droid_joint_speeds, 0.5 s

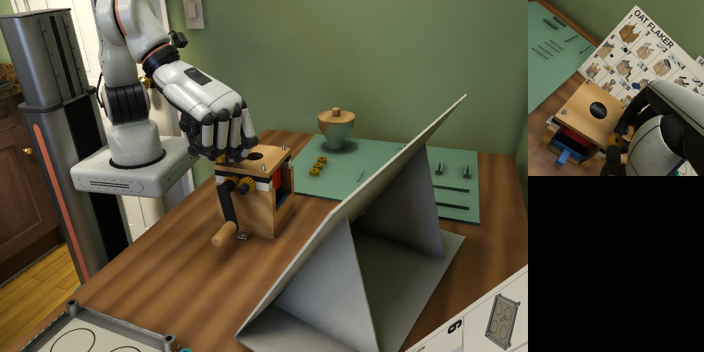R joints 50 3 106 18 55 -73, 489 -350 146, 0 0 -100, 99 -15 0, 8, tips 25 45 155, 25 85 156, 9 64 89, -15 61 79, -31 60 72. Torso joints 409. Base. Camera 763 -972 463, -26 85 -46, 96 27 -6

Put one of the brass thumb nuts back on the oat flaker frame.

[0.00, 0.00, 0.00, 0.00, 0.00, 0.00, 0.90, 0.000, -0.017, 0.005, -0.002, 0.016, 0.004, 0.000, 0.000, 0.000, 0.000, 0.000, 0.000, 0.000, 0.000, 0.000, 0.000, 0.000, 0.000, 0.000]
